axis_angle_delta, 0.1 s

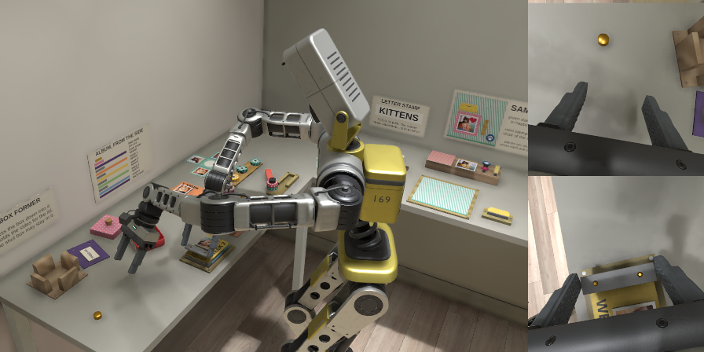R 454 79 62, 21 46 -86, 91 -41 1, 88. L 622 222 102, 36 43 -83, 76 -65 0, 66. Base. Camera 142 1226 1007, 9 -86 -50, -99 -11 3

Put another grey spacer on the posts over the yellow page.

right position: 0.0 0.0 -1.1; gripper: 8.5
left position: 0.0 0.0 0.0
